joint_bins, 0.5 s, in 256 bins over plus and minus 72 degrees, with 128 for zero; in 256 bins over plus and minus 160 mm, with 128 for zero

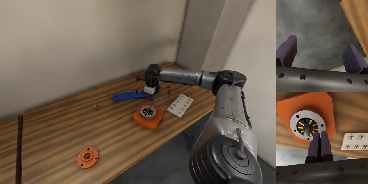R joints 100 111 -104 107 -95 86 12, 255 -648 992, -1 0 -100, -27 -96 0, 3. L joints 101 27 -86 97 101 -98 71, 517 82 1158, 0 0 -100, 0 -100 0, 94. Torso joints 358. Base. Head -75 40. Camera 182 -82 1517, 20 -74 -65, -97 -26 0

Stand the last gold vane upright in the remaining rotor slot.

125 122 124 132 127 121 137 0 128 128 128 128 128 128 128 255 128 128 128 128 128 128
